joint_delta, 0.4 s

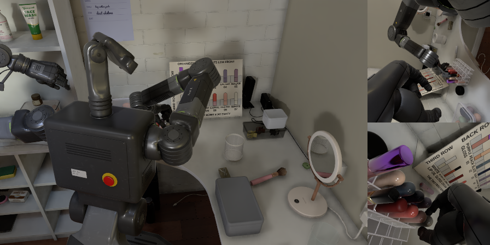R joints 116 7 -117 113 64 -97 100, 451 -61 89, 2 -47 -88, 100 -3 5, 10, tips 15 29 124, 15 64 126, 6 44 67, -10 41 59, -21 41 54. L joints 125 108 -59 136 144 -79 -57, 240 283 351, 59 -11 -80, 4 99 -10, 20, tips 15 -22 125, 16 -71 126, 6 -43 74, -10 -40 66, -21 -39 59. Torso joints 189. Base. Camera -565 -414 862, 79 21 -58, 26 -97 -1

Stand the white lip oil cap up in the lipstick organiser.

R500501500500500500499505t500497500i500504500m500501504r500498503l500500502 L500500500500500500500501t500500500i500500500m500500500r500500499l500500500 B500500500
